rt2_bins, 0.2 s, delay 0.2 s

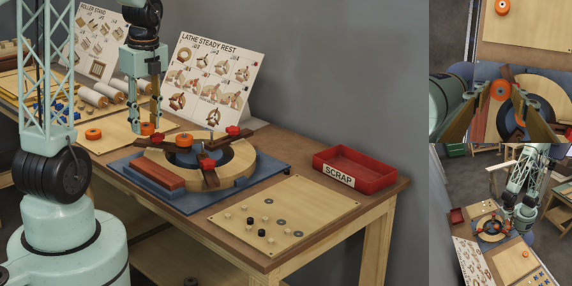R 190 -384 129, 4 1 -100, 0 -100 -1, 53. Camera -1154 538 827, 67 -60 -43, -67 -74 -1

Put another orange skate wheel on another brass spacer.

0 96 111 138 128 128 128 192
